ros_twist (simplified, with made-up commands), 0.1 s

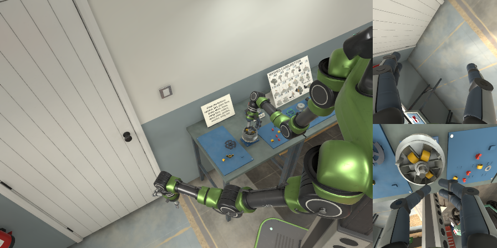R 409 -498 968, -25 5 -97, -61 -78 12, 14, tips 0 -16 146, 12 15 147, -12 15 146. L 727 220 1018, 48 0 -88, -88 0 -48, 126, tips 0 75 145, 12 -74 147, -12 -74 147. Base. Camera 211 614 2184, 40 -58 -71, -89 -43 -15

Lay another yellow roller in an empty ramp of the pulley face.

right_twist: {linear: {x: -0.143, y: -0.043, z: -0.037}, angular: {x: -0.16, y: -0.22, z: -1.61}}
right_gripper: {position: 0.014}
right_thumb: {thumb_x: 0.000, thumb_y: 0.000, thumb_z: 0.000}
right_index: {index_x: 0.000, index_y: 0.000, index_z: 0.000}
right_middle: {middle_x: 0.000, middle_y: 0.000, middle_z: 0.000}
left_twist: {linear: {x: 0.000, y: 0.000, z: 0.000}, angular: {x: 0.00, y: 0.00, z: 0.00}}
left_gripper: {position: 0.126}
left_thumb: {thumb_x: 0.000, thumb_y: 0.000, thumb_z: 0.000}
left_index: {index_x: 0.000, index_y: 0.000, index_z: 0.000}
left_middle: {middle_x: 0.000, middle_y: 0.000, middle_z: 0.000}
cmd_vel: {linear: {x: 0.000, y: 0.000}, angular: {z: 0.00}}
